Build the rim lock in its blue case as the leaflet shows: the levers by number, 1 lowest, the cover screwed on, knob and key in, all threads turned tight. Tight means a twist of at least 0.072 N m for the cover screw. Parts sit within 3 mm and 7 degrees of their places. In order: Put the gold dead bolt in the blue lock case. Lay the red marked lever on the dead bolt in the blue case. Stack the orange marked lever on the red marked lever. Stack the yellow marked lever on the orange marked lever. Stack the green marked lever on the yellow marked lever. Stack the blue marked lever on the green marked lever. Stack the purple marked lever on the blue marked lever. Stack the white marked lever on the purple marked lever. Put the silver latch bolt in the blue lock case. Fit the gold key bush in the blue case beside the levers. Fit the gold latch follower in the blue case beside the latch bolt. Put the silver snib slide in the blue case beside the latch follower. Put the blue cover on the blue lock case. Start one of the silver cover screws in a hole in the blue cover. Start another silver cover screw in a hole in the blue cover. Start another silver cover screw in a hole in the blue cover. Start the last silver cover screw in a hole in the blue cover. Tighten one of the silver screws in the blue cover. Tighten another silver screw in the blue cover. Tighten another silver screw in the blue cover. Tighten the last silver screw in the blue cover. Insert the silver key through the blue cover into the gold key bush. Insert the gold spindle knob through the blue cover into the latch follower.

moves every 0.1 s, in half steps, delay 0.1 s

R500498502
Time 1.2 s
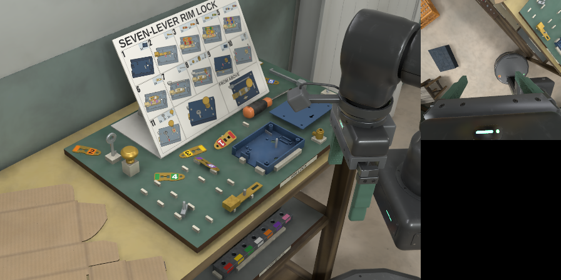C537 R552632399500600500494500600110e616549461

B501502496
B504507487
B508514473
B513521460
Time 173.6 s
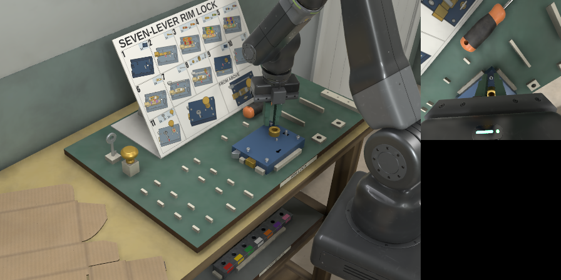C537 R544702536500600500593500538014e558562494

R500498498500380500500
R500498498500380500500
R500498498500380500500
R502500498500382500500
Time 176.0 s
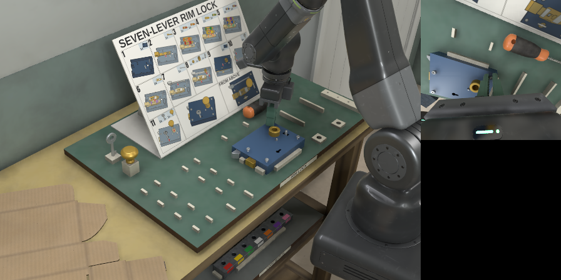C537 R544702537500600500563500578007e558562494

R502500496500618500500
R502500496500620500500
R500500496500620500500
R500500496500620500500
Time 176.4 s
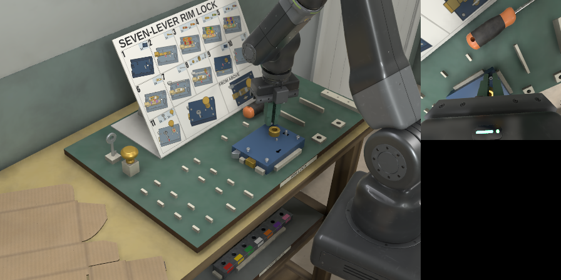C537 R544702537500600500599500511007e558562494

R500500496500620500500
R500500496500620500500
R500500496500618500500
R500500496500618500500
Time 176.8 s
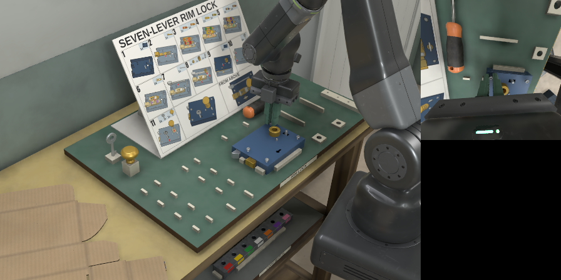C537 R544702537500600500571500429007e558562494

R500500496500620500500
R498500498500620500500
R498500498500620500500
R498500498502620500500
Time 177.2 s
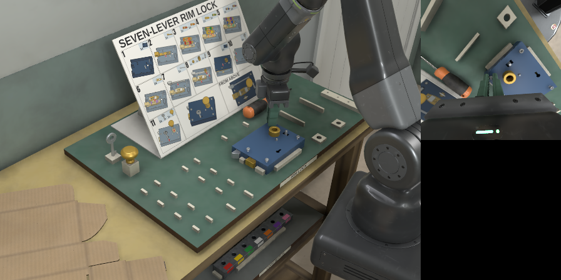C537 R544702536500600500477500403007e558562494

R498500498502610500500
R498500498500568500500
R500500498500526500500
hold
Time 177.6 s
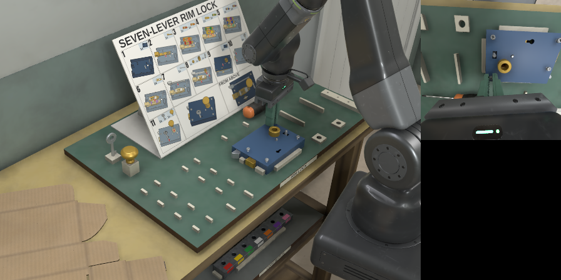C537 R544702536501600500439500421007e558562494

hold
R498500498500498500510
R498500498500498500507
hold
hold
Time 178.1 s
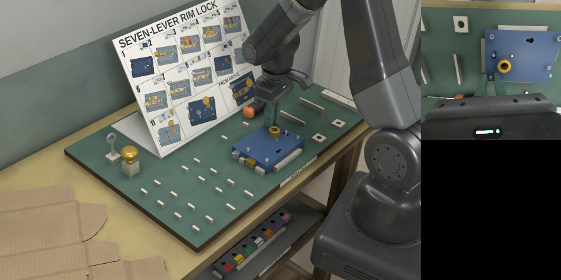C537 R544702536501600500440500420017e558562494

R502500500500492502500
R502500500500450502500
R500498498500406500500
R500498498500386500500
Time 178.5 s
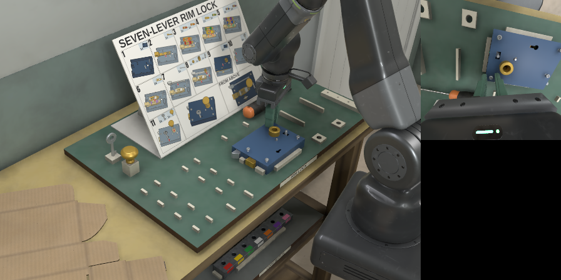C537 R544702536500600500483500402014e558562494

R500498498500382500500
R502498498500380502500
R500498498500380502500
R500500498500382500500
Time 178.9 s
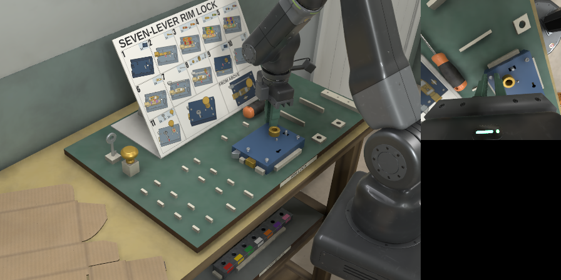C537 R544702536500600500557500418014e558562494

R500500498500380500500
R502498498500380500500
R502498500500382500500
R500498498500382500500
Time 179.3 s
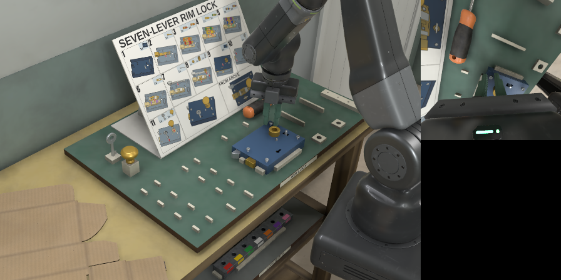C537 R544702537500600500600500504014e558562494

R500500498500380500500
R500500498500380500500
R502498498500380500500
R502498498500380500500
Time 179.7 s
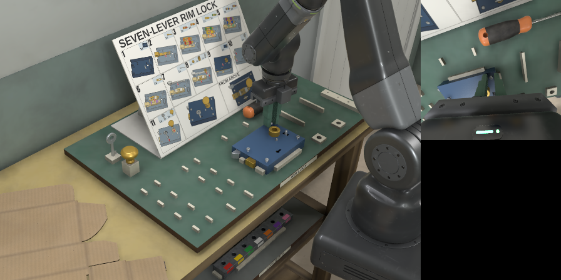C537 R544702536500600500567500574014e558562494

R500498498500380500500
R500500498500382500500
R500500498500382500500
R502498498500380500500
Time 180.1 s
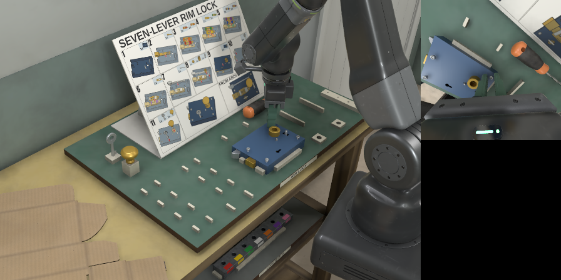C537 R544702536500600500473500596014e558562494

R502498498500380500500
R500498498500380500500
R500498498500390500486
R500498500500432500500
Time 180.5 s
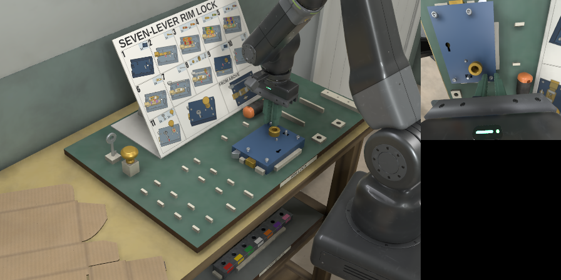C537 R544702536500600500411500546014e558562494

R502500500500474500500
R502500498
hold
hold
R500500498500510500500
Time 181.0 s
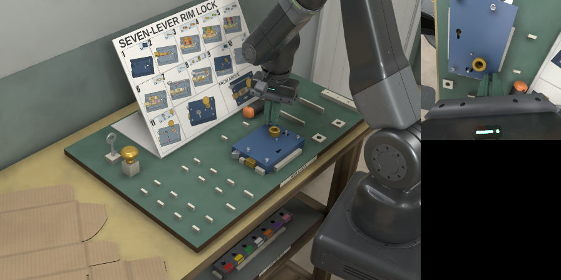C537 R544702537500600500409500541007e558562494

R500500498500550500500
R500500498500594500500
R500500498500616500500
R500500498500620500500
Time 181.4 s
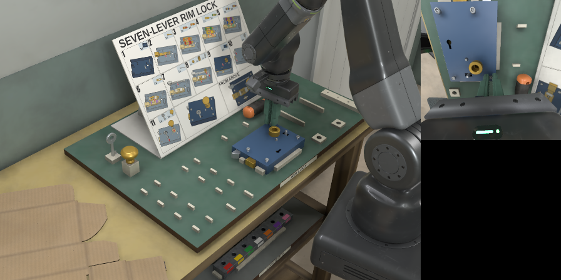C537 R544702537500600500438500578007e558562494

R500500498500618500500
R500500498500618500500
R500500498500620500500
R500500498500620500500
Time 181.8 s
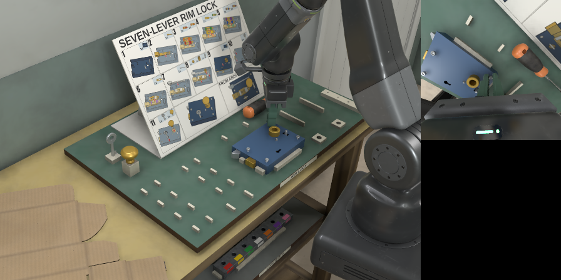C537 R544702537500600500522500597007e558562494

R500500498500620500500
R500500498500620500500
R500500498500618500500
R500500498500618500500
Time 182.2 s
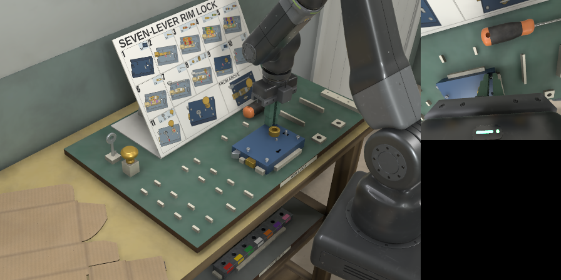C537 R544702537500600500590500543007e558562494

R500500498500620500500
R500500498500620500500
R500500498500620500500
R500500498500620500500
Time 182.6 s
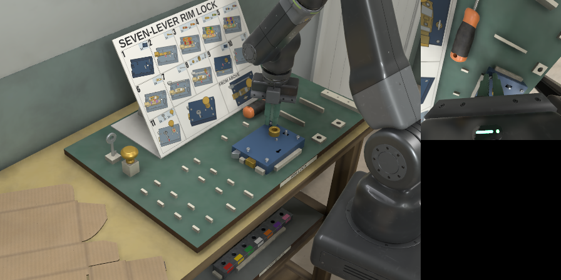C537 R544702537500600500590500456007e558562494

R500500498500618500500
R500500498500618500500
R500500498500620498500
R500500498500620500500
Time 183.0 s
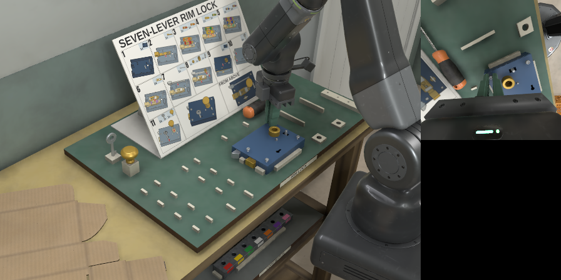C537 R544702537500600500522500402007e558562494

R500500498500620500500
R500500498500612500500
R500500498500570500500
hold
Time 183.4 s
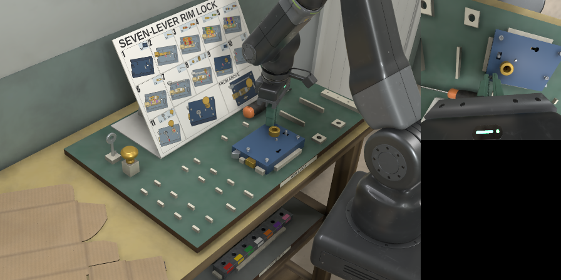C537 R544702537500600500443500418007e558562494

hold
hold
R500500498500500500510
R500500498500500500506
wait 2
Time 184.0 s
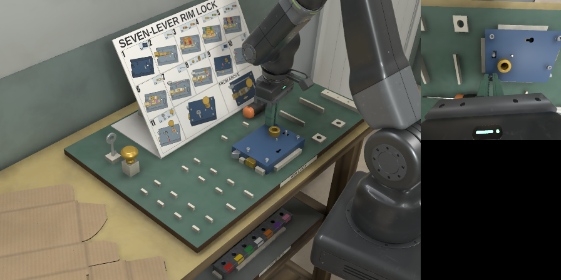C537 R544702537500600500440500420013e558562494

hold
hold
R502498498500474500500
R502498498500426500500
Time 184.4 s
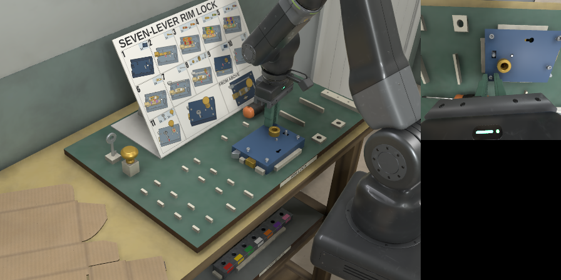C537 R544702536500600500452500412013e558562494

R500498498500392500500
R500498498500382502500
R500498498500382502500
R502500498500382500500
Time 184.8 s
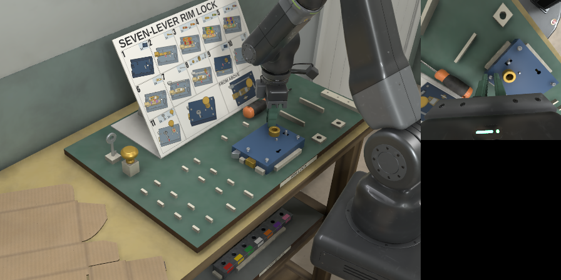C537 R544702536500600500537500407013e558562494

R500500498500380500500
R500498498500380500500
R500498500500380500500
R502498498500380500500
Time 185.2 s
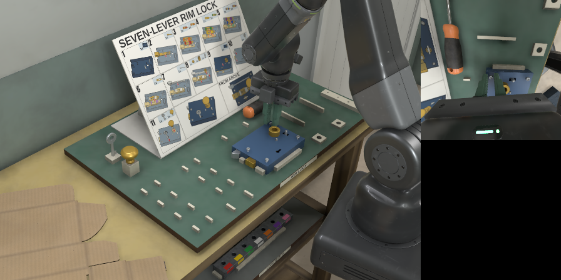C537 R544702536500600500592500461013e558562494

R502500498500382502500
R500498498500382502500
R500498498500380500500
R500498498500380500500
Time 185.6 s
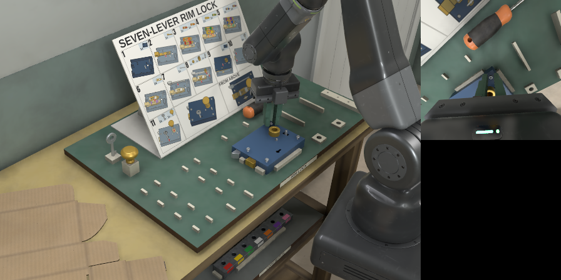C537 R544702536500600500588500547013e559562494

R502500498500380500500
R502500500500380500500
R500498498500382500500
R500498498500382500500
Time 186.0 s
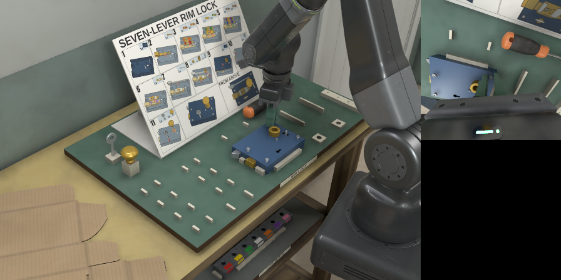C537 R544702536500600499518501598013e558562494

R500498498500380500500
R502500498500380500500
R502500498500382500500
R500498498500382500500
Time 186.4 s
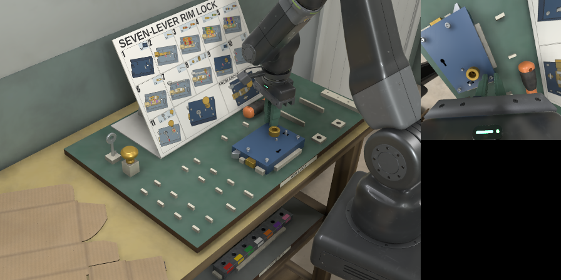C537 R544702536501600499427501568013e558562494

R500498498500380502500
R500498498500380502500
R502498498500382500500
R500498498500382500500
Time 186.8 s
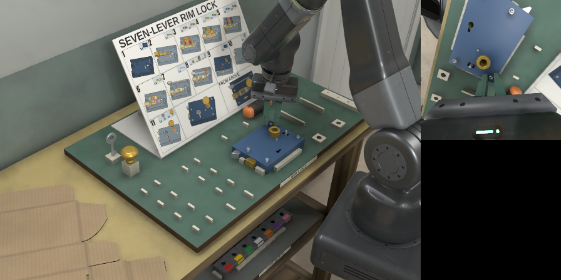C537 R544702536501600500401501485013e558562494

R500500498500408500500
R502500500500454500500
hold
hold
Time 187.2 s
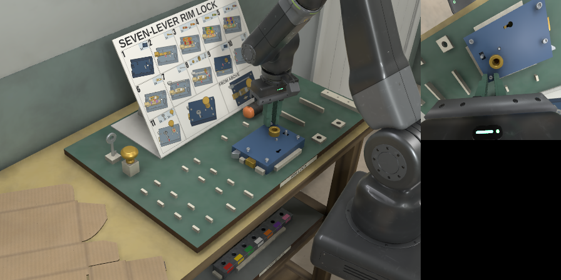C537 R544702537501600500411501455013e558562494

R500498498
R500498498500500502487
hold
hold
hold
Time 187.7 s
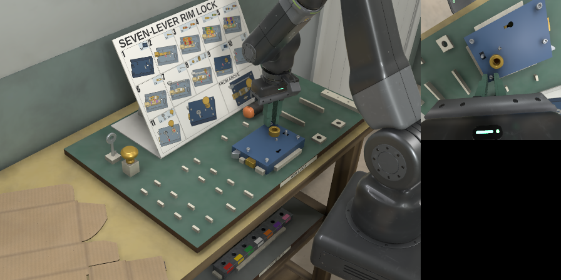C537 R544702537500600499411500455010e558562494

hold
hold
R500500498502528500500
R500500498502576500500
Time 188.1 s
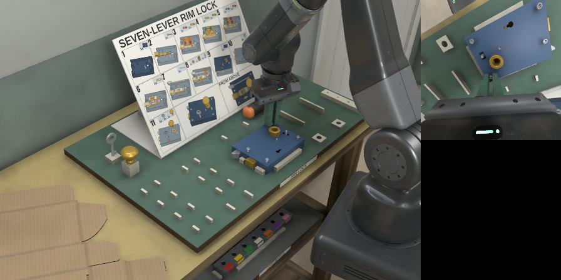C537 R544702537500600500410500457007e558562494

R500500498500608500500
R500500498500616500500
R500500498500618500500
R500500498500620500500
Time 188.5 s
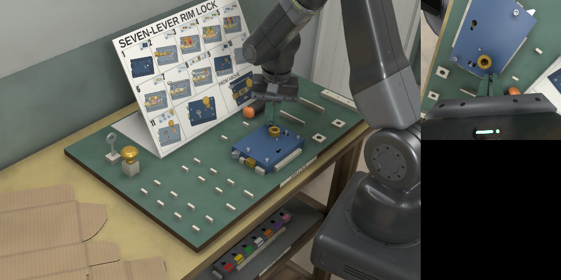C537 R544702537500600500410500544007e558562494

R500500498500620500500
R500500498500618500500
R500500498500618500500
R500500498500620500500
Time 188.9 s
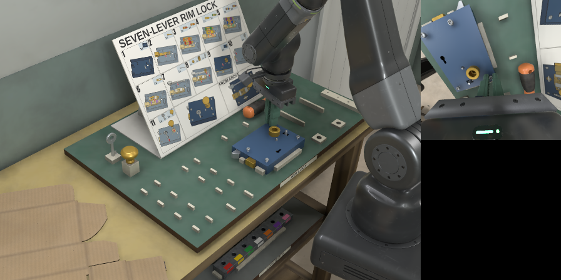C537 R544702537500600500467500595007e558562494

R500500498500620500500
R500500498500620500500
R500500498500620500500
R500500498500618500500
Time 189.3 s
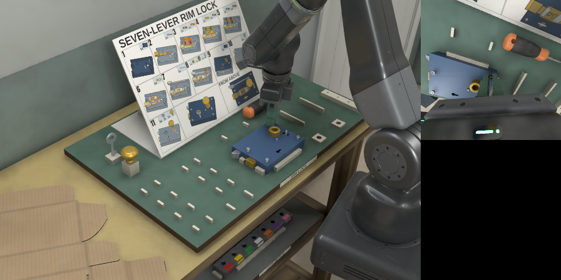C537 R544702537500600500563500578007e558562494

R500500498500618500500
R500500498500620500500
R500500498500620500500
R500500498500618500500
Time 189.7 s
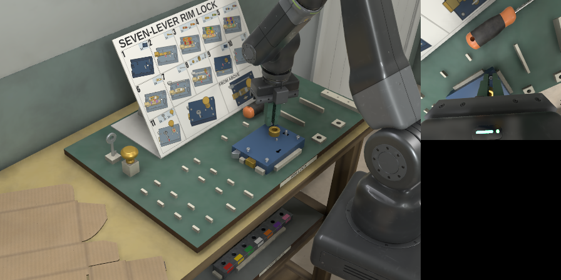C537 R544702537500600500599500510007e558562494

R500500498502618500500
R500500498502620500500
R500500498500620500500
R500500498500620500500
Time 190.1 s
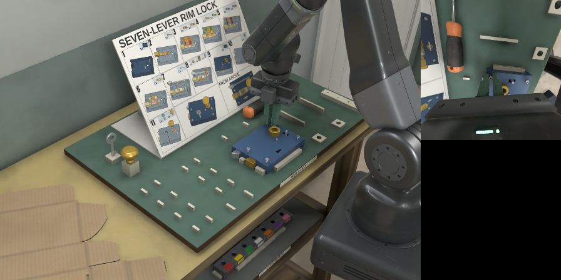C537 R544702537500600500562500422007e558562494

R500500498500620500500
R500500498502618500500
R500500498502618500500
R500500498500620500500
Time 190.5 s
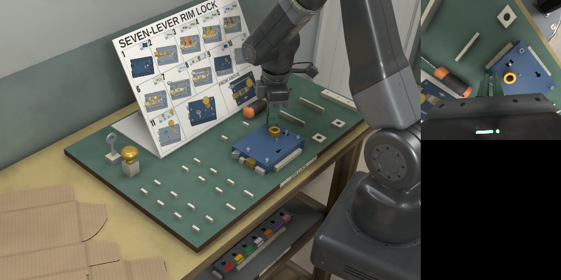C537 R544702537500600500489500401008e558562494

R500500498500594500500
R502500498500546500500
hold
hold
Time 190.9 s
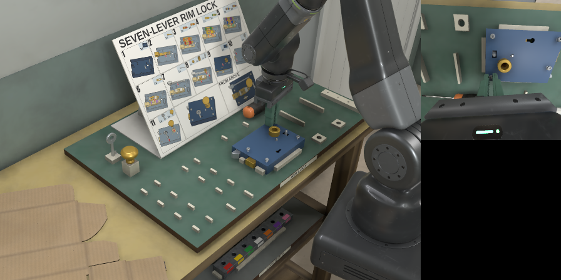C537 R544702537500600500439500421007e558562494

R500498496500500500510
R500498496500500500507
hold
hold
R502498498500490500500
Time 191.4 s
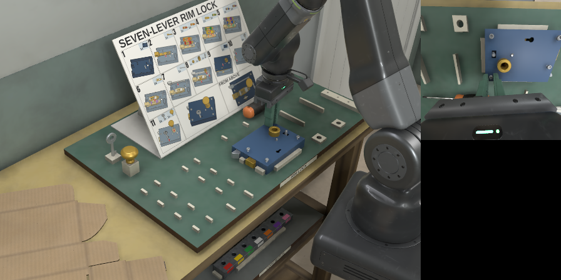C537 R544702536500600500439500421015e558562494

R502492500500450500500
R500484498500406500500
R499478492500386500500
R500476486500382502500
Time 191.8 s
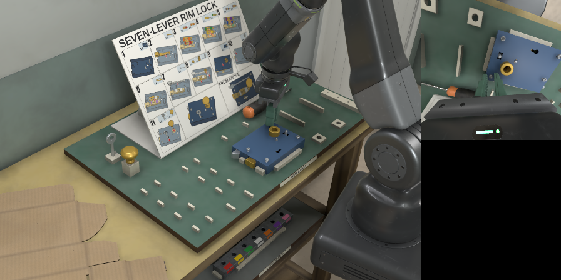C537 R544700536500600500482500402014e560561492

R498482478500382502500
R497488472500382500500
R494494467500382500500
R494496463500382500500
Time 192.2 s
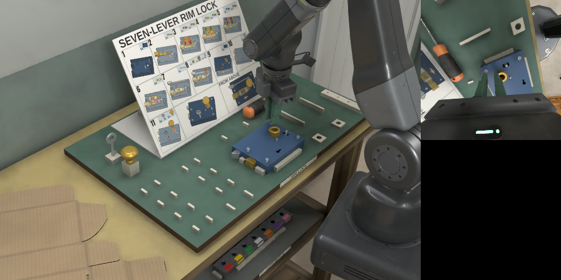C537 R543696530500600500573500432014e561558487

R496498463500382500500
R496500465500382500500
R496500465498382500500
R496498465498382500500
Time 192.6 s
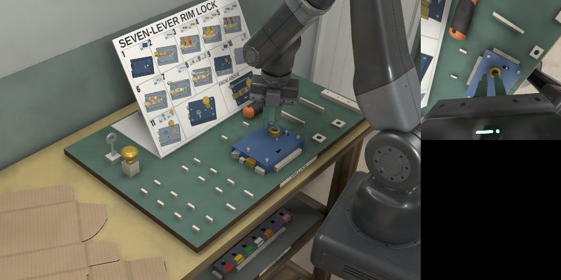C537 R542696524500600500600500503014e561557482

R496498465500382502500
R496500465500382502500
R496500463500382500500
R496498465500382500500
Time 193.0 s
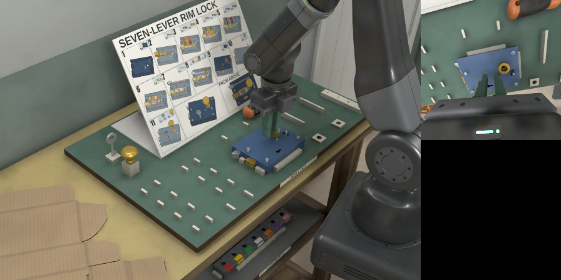C537 R540696516500600500561500579014e561556478

R496498465500382500500
R496500465500382500500
R496500465500382500500
R494500465500382500500
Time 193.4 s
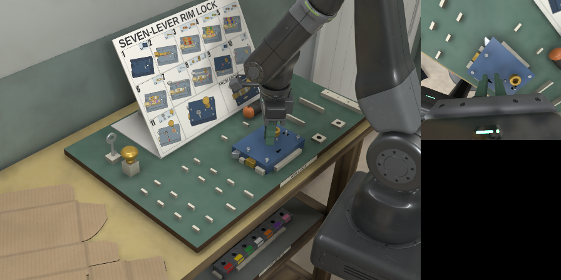C537 R539696508500600500466500594014e561554474

R496500465498382500500
R496502465498382500500
R495508469500384500500
R497512475500384502500
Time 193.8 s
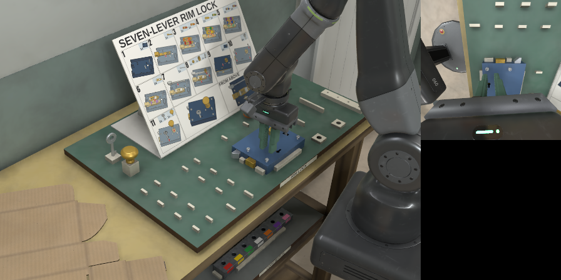C537 R538697501501600500406501533014e559554470

R500514486500382500500
R500516496500382500500
R502514498498382500500
R502512500500390500500
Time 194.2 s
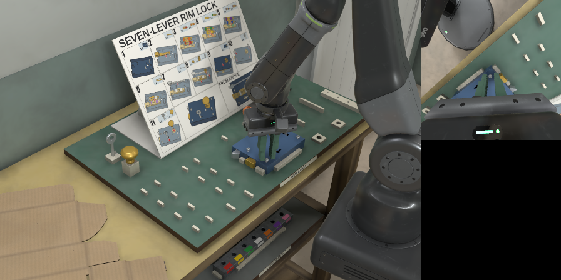C537 R538700499501600500409501458014e556556471

R500506500500432502500
R500502498500476500500
R502500500500496500500
hold
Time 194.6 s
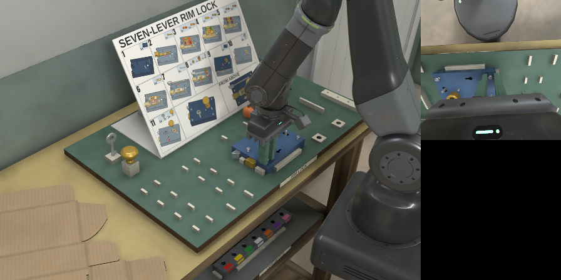C537 R537702499501600500435501424014e555556472

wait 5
R502500500
hold
hold
hold
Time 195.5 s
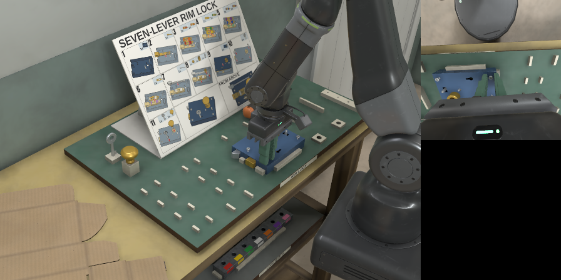C537 R538702499500600500434500424014e555556472

R500498500500500500486
hold
hold
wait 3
R502500498500526500500
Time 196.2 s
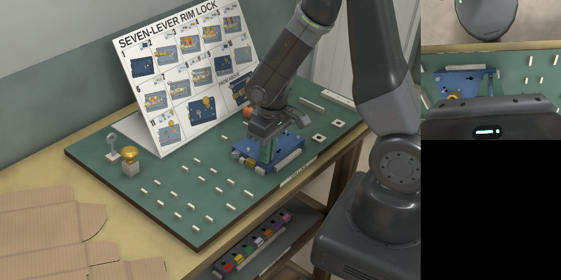C537 R538702499500600500434500424008e555556472

R502500498500574500500
R502500498500608500500
R502500498500618500500
R502500498500620500500
